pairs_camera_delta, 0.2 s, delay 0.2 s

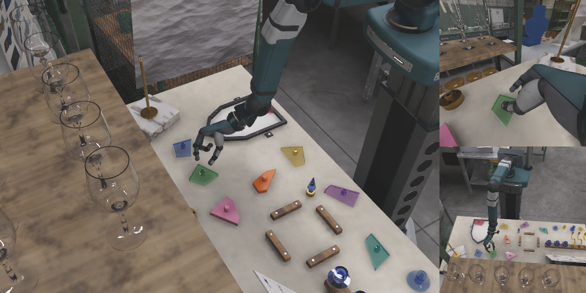R -47 38 1454, -27 96 12, -91 -29 30, 16, tips 15 25 125, 15 69 125, 6 43 74. Camera 1151, -1 -69 -73

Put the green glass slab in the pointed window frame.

position x=-9 y=+14 z=-6 rotation rx=-0.7 ry=-0.7 rz=+0.0 grip=-1 thumb thumb_x=+0 thumb_y=+0 thumb_z=+0 index index_x=+0 index_y=+0 index_z=+0 middle middle_x=+0 middle_y=-1 middle_z=-1
